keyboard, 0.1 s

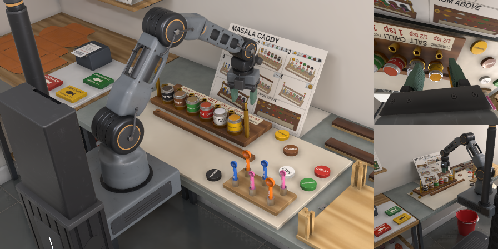R 106 968 1612, 0 100 1, 91 1 -41, 55. Base. Camera 1096, -5 55 83, 100 9 0

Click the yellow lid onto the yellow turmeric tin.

> d20 f3 s13 e3
